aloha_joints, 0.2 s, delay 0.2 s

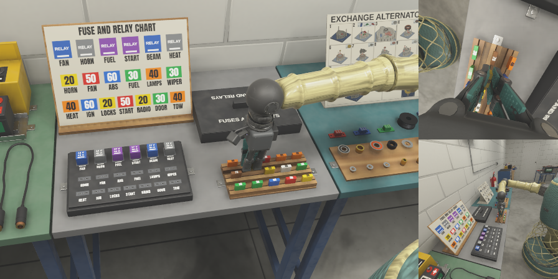R joints 97 49 86 121 94 89 7, 623 -148 877, 1 0 -100, 90 -43 0, 8. Torso joints 524. Base. Camera 109 450 1747, 53 -46 -71, -60 -79 6
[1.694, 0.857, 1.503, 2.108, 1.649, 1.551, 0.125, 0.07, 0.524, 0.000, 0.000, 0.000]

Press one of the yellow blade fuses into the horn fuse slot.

[1.708, 0.653, 1.528, 1.972, 1.683, 1.568, 0.192, 0.00, 0.525, 0.000, 0.000, 0.000]
